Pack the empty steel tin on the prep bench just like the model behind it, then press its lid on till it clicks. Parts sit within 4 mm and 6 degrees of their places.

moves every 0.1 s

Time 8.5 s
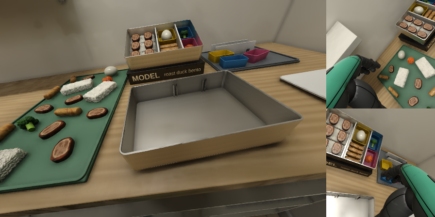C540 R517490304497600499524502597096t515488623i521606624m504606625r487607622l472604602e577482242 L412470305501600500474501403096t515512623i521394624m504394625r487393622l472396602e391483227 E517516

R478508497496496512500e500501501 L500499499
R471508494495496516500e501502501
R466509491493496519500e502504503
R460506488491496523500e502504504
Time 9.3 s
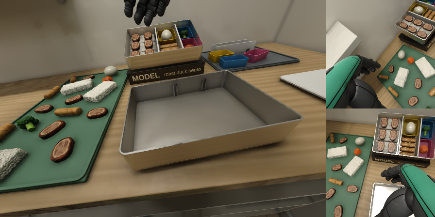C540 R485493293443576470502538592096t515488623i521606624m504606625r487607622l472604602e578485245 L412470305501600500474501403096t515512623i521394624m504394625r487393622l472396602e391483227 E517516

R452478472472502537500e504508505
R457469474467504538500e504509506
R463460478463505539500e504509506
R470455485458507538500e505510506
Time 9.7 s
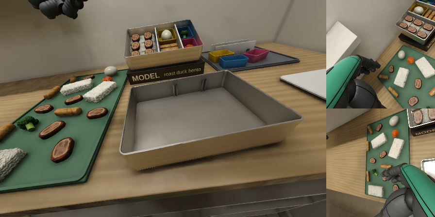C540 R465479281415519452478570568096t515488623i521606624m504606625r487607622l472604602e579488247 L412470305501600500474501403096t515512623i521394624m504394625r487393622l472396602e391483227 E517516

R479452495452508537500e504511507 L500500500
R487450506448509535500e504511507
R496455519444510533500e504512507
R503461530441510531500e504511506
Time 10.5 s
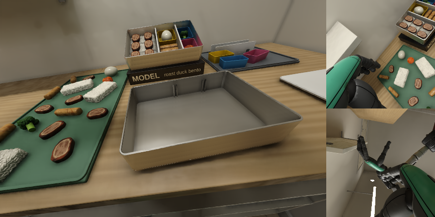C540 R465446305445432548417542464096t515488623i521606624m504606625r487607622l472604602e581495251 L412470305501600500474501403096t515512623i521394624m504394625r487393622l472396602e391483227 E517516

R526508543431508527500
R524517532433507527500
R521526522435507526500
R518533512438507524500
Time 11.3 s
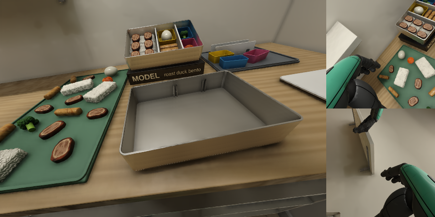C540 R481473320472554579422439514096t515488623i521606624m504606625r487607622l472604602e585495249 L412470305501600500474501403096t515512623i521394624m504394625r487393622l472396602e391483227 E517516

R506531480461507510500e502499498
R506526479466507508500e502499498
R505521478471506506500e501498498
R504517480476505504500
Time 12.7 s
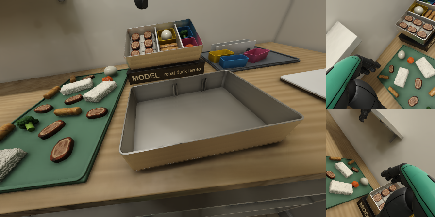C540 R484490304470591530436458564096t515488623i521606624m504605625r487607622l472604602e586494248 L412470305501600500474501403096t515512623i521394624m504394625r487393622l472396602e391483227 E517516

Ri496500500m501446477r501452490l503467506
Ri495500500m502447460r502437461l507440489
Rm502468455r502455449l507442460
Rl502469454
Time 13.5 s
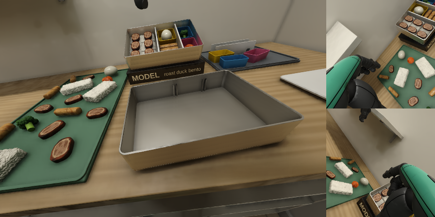C540 R484490304470591530436458564072t515488623i515605624m506544575r490540568l479539562e586494248 L412470305501600500474501403096t515512623i521394624m504394625r487393622l472396602e391483227 E517516

Rl500500498 L491513492500493500500
Rl500500499 L485522487500487500500
L480529483501483500500
L475536481501479500500
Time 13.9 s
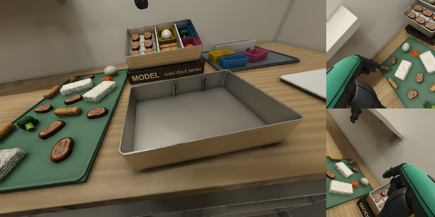C540 R484490304470591530436458564072t515488623i515605624m506543574r490540566l479539560e586494248 L406478300501600501491501400096t515512623i521394624m504394625r487393622l472396602e384491221 E517516

L471541482500477500500e481534474
L469539496500475501500
L469531516500475501500
L475520532499477501500
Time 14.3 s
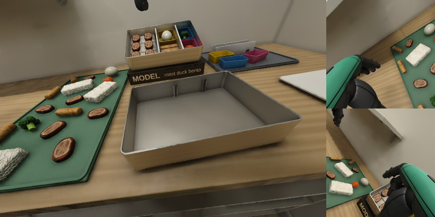C540 R484490304470591530436458564072t515488623i515605624m506543574r490540566l479539560e586494248 L394494299501600502525502403096t515512623i521394624m504394625r487393622l472396602e379502214 E517516

L482509538499480500500
L488502535500484500500
L492499527501488501500
L495499516501493501500
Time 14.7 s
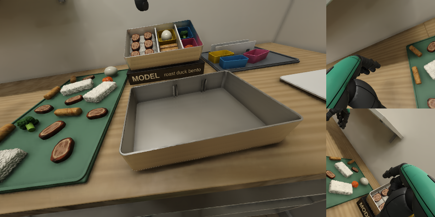C540 R484490304470591530436458564072t515488623i515605624m506543574r490540566l479539560e586494248 L388497313501600501547500412096t515512623i521394624m504394625r487393622l472396602e382494221 E517516

L498499507
L499499502500499500500
L500499500
hold
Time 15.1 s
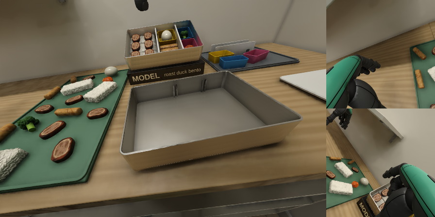C540 R484490304470591530436458564072t515488623i515605624m506543574r490540566l479539560e586494248 L387496315500600501550501413096t515512623i521394624m504394625r487393622l472396602e383493222 E517516

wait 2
L500499499
R500496498e499502503 L500495498501500500500
R499489497e496502507 L499489497e495496501
R499481496501500500500e494497507 L499482497501500500500e492490502
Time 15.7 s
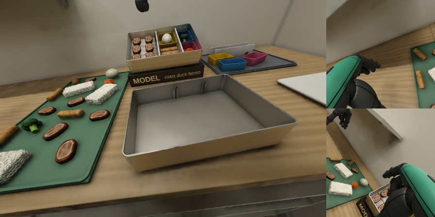C539 R485490305470591530436458564072t515488623i515605624m506543574r490540566l479539560e585498250 L387496316500600502550501413096t515512623i521394624m504394625r487393622l472396602e383495223 E517516

R499476497e493491504 L499477497e491483502
R499473497e492487501 L500472497501500500500e493477501
R500472498e491485500 L500471498e495474501
R500474500e492484499 L500474500e496474500
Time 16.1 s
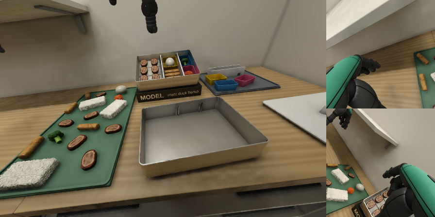C535 R487493311471590531436457564072t515488623i515605624m506543574r490540566l479539560e584508258 L389499323500600503549502413096t515512623i521394624m504394625r487393622l472396602e382501232 E517516

R500477501e493483497 L500477501e496474499
R500477501e494482496 L500477500e497474499
R500478499e495483496 L500478500e497475498
R500479500e495484496 L500478500e497475498
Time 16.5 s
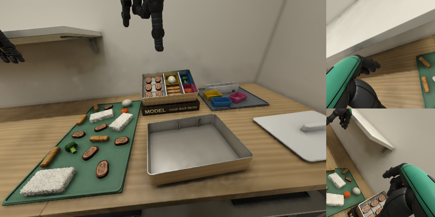C532 R489497318471590531437457565072t515488623i515605624m506543574r490540566l479539560e583514262 L392504330500600503549502413096t515512623i521394624m504394625r487393622l472396602e382504239 E517516

R501480501e495483496 L500479500e497475498
R501479501e495483496 L501479501e498475498
R500480500e494484496 L501480501e498476498
R500479500e493484496 L500479501e499475499
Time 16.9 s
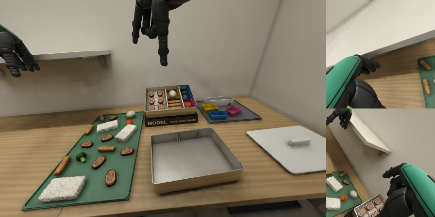C529 R491501324471590531437457565072t515488623i515605624m506543574r490540566l479539560e583520266 L394508337500600503548502412096t515512623i521394624m504394625r487393622l472396602e383506245 E517516

R500481501e494484496 L500480500e498476498
R501481501e494485496 L500481500e499476499
R500482501e493486497 L501481501500500500500e499477499
R500482502499500500500e492488498 L501482502e499477500
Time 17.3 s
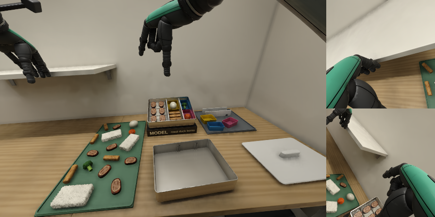C526 R493505330471590531437457565072t515488623i515605624m506543574r490540566l479539560e582525270 L396511343500600502548502412096t515512623i521394624m504394625r487393622l472396602e384507250 E517516

R500485502e493489498 L500485502499500500500e498479500
R501492502e494496499 L500491502e497486501
R501498501e496503501
Re497504502
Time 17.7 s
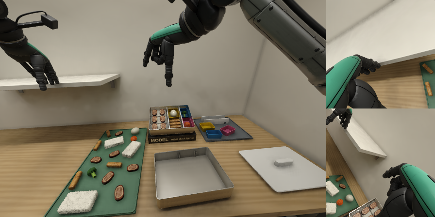C524 R494510334471591531437458566072t515488623i515605624m506543574r490540566l479539560e580530273 L397516347500600501548501412096t515512623i521394624m504394625r487393622l472396602e385509254 E517516

hold
hold
L500498499
hold
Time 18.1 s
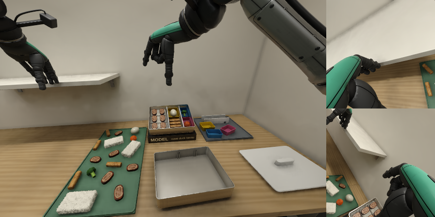C524 R494509334471591531438458566072t515488623i515605624m506543574r490540566l479539560e580531273 L397515347500600501548501412096t515512623i521394624m504394625r487393622l472396602e384508253 E517516

hold
R500499500
hold
hold
hold
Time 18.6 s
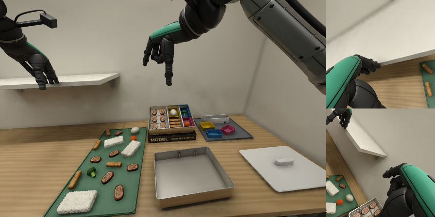C524 R494509334471591531438458566072t515488623i515605624m506543574r490540566l479539560e580530273 L397515347500600501548501412096t515512623i521394624m504394625r487393622l472396602e385508253 E517516

hold
R499510501498498499500t500504501i500490502
R498523502497496497500t500510502
R497536504496495496500t500511501i500491501
R496543504495494495500t500506500i500495500
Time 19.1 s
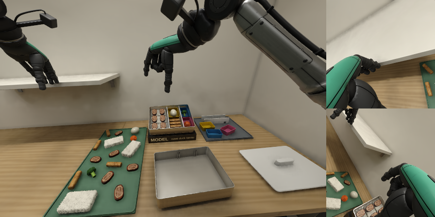C524 R493517335473592526433462564058t515496625i515596626m506543574r490540566l479539560e580535273 L397515347500600501548501412096t515512623i521394624m504394625r487393622l472396602e385508253 E517516

R495552505494492494500t500503500
R494557505494491493500t500502500i500497500
R494560506494491492500t500512501i500488501m500500498r500500498l500500498
R494560506494491492500t500502500i500498500m500501500r500500499l501500500
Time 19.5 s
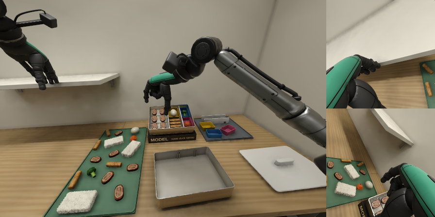C524 R491540337479597516423474558050t515502625i515590626m506543574r490540566l479539559e578545274 L397515347500600501548501412096t515512623i521394624m504394625r487393622l472396602e384508253 E517516

R494561505494491492500i500503500m500500501e494519501
R495561505494492492500r500500501l500500501
R495559505494492492500
R494557505495492492500
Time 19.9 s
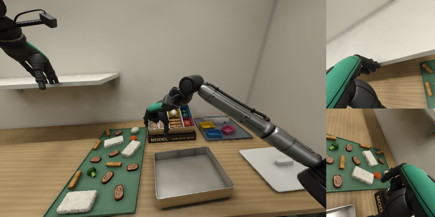C524 R489566338489599505414488550051t515502625i515592626m506543575r490540566l479539560e575553275 L397515347500600501548501412096t515512623i521394624m504394625r487393622l472396602e384508253 E517516

R495551505496493493500
R496543504497494494500
R497532502498495495500
R498523501499496496500
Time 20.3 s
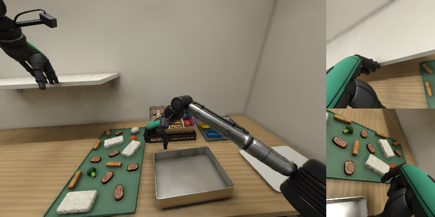C524 R488584340498600500409498542052t515501625i515592626m506543575r490540566l478539560e569558275 L397515347500600501548501412096t515512623i521394624m504394625r487393622l472396602e385508253 E517516

R499512500
R500504500
hold
hold
hold
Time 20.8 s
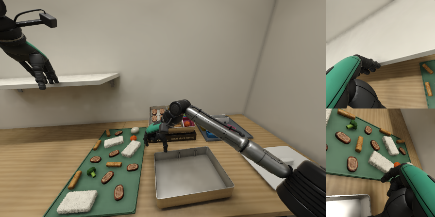C524 R488587340500600499409500541052t515501625i515592626m506543575r490540566l478539560e568559275 L397515347500600501548501412096t515512623i521394624m504394625r487393622l472396602e385508253 E517516

hold
hold
R500498500
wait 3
B500500504
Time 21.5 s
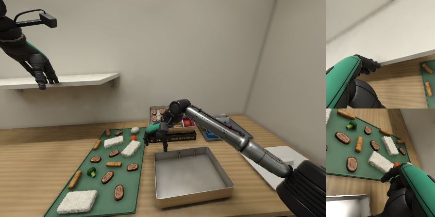C524 R488587340500600499409500541052t515501625i515592626m506543575r490540566l478539560e568559275 L397515347500600501548501412096t515512623i521394624m504394625r487393622l472396602e385508253 E517516

B500500516
B500500534
B500500551
B500500562
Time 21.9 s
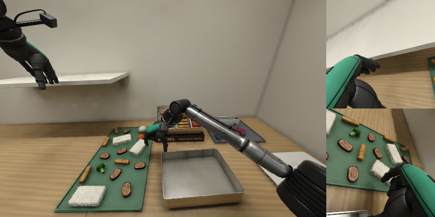C524 R488587340499600499409500541052t515501625i515592626m506543575r490540566l478539560e568559275 L397515347500600501548501412096t515512623i521394624m504394625r487393622l472396602e384508253 E517516

B500500568
B500500569
B500500564
B500500553
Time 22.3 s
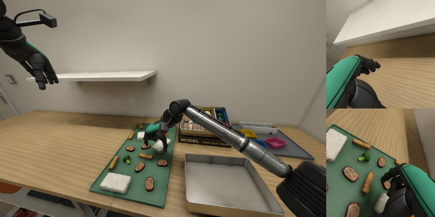C524 R488587340500600499409500541052t515501625i515592626m506543575r490540566l478539560e568559275 L397515347500600501548501412096t515512623i521394624m504394625r487393622l472396602e385508253 E517516

B500500537
B500500520
R501500500 B502501506
B504501500
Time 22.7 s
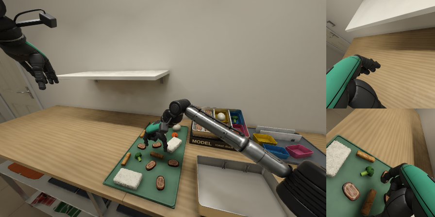C524 R488587340500600500409500541052t515501625i515592626m506543575r490540566l478539560e568559276 L397515347500600502548501412096t515512623i521394624m504394625r487393622l472396602e385509254 E517516

B505502499
hold
hold
hold
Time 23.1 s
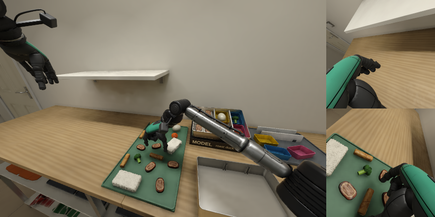C525 R488587340500600499409500541052t515501625i515592626m506543575r490540566l478539560e568559275 L397516347500600501548501412096t515512623i521394624m504394625r487393622l472396602e385508253 E517516

hold
hold
hold
hold
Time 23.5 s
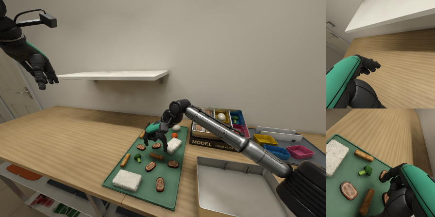C524 R488587340500600499409500541052t515501625i515592626m506543575r490540566l478539560e568559275 L397515347500600501548501412096t515512623i521394624m504394625r487393622l472396602e384508253 E517516

hold
hold
R500506501500500501500
R500512503501500502500
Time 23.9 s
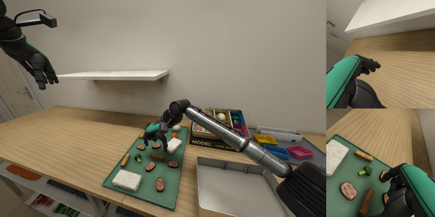C524 R488588340499600500409499541052t515501625i515592626m506543575r490540566l478539560e568559275 L397515347500600501548501412096t515512623i521394624m504394625r487393622l472396602e385508253 E517516

R500518502
R500520501
R500522500
R500520500
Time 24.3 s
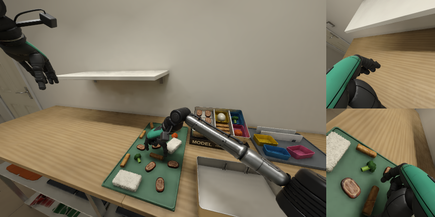C524 R487596341498600500409498541052t515501625i515592626m506543575r490540566l478539560e568564274 L397515347500600501548501412096t515512623i521394624m504394625r487393622l472396602e385508253 E517516

R500516500
R500511500
R500505500
hold
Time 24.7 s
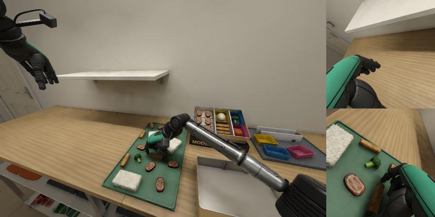C524 R487601341498600500409498541052t515501625i515592626m506543575r490540566l478539560e568566273 L397515347500600501548501412096t515512623i521394624m504394625r487393622l472396602e385508253 E517516

R500500499
hold
Rt500502500i500499500
Rt500504500i500496500
hold
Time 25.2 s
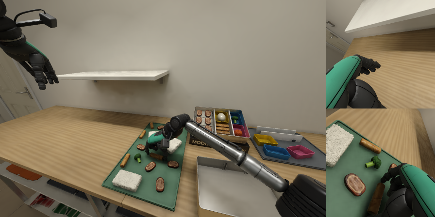C524 R487601341498600500409498541049t515503625i515591626m506543575r490540566l478539560e568566273 L397515347500600501548501412096t515512623i521394624m504394625r487393622l472396602e385508253 E517516

Rt500504500i500497500
Rt500504500i500497500
Rt500504500i500496500
Rt500504500
Rt500499500i500501500
Rt500502500i500499500m500500498r500500499l501500499
Rm500500497r500501498l501500498
Ri500498500r500500497
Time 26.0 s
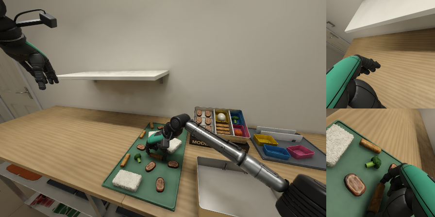C524 R487601341498600500409498541042t515508625i515587626m506543573r490540565l479539559e568566273 L397515347500600501548501412096t515512623i521394624m504394625r487393622l472396602e385508253 E517516

Ri500498500m500500498r500501498l500501498
Rr500500498
R500499500t500502500i500498500m500500499
R500494500
R500487500i500498500m500500499
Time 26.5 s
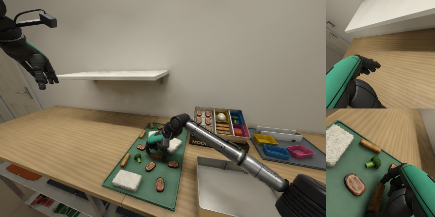C524 R487600341498600500409498541042t515508625i515586626m506543571r490540563l479540557e568566273 L397515347500600501548501412096t515512623i521394624m504394625r487393622l472396602e385508253 E517516

R500479500
R500474500t500502500
R500473500i500498500
R501474499
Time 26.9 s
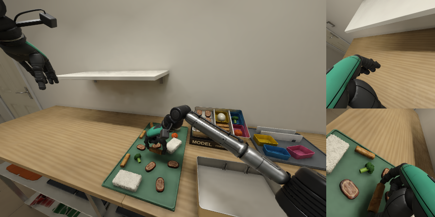C524 R487591341498600500409498541041t515508624i515586626m506543570r490540563l479540557e568562275 L397515347500600501548501412096t515512623i521394624m504394625r487393622l472396602e385508253 E517516

R508477495t500503500
R518481490499499500500i500498500e518492497
R532487483499497500500
R544491477500496500500i500497500
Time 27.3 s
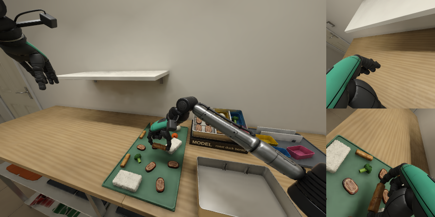C524 R494583337498600500408498539041t515509625i515586625m506543570r490540563l479540557e575559273 L397515347500600501548501412096t515512623i521394624m504394625r487393622l472396602e385508253 E517516

R553497471500496500500
R558499468499496500500
R560500467499495500500
R560500467499495500500e546505463
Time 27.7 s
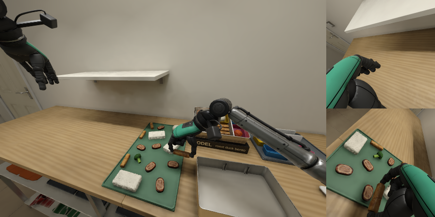C524 R517582325498600501406498534040t515509624i515585625m506543570r490540563l479540557e595564262 L397515347500600501548501412096t515512623i521394624m504394625r487393622l472396602e384509253 E517516

R559500467499495500500
R560500466499495500500
R560501467499495500500
R558502467499496499500
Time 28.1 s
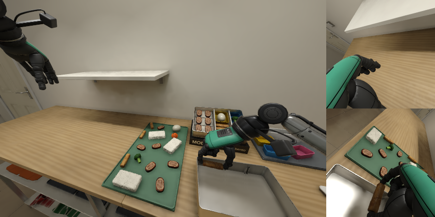C524 R541582312498600501404498527040t515509624i515585625m506543570r490540563l479540557e611565244 L397515347500600501548501412096t515512623i521394624m504394625r487393622l472396602e384508253 E517516

R552504471499496499500
R545506475499496500500
R532511483
R520514489499498500500
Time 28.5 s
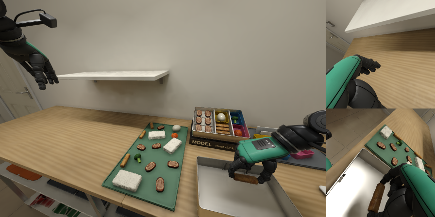C524 R560585302498600501403498523040t515509624i515585625m506543570r490540563l479540557e619564229 L397515347500600501548501412096t515512623i521394624m504394625r487393622l472396602e384508254 E517516

R509510495
Rt499503500
R500500500
R500500500
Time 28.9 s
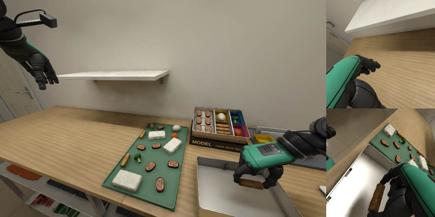C524 R562587301498600500402498522040t515510624i515585625m506543570r490540563l479540557e620564226 L397515347500600501548501412096t515512623i521394624m504394625r487393622l472396602e385508253 E517516

Rt500503500i500497500
hold
R500500500t501502500
hold
R500500500
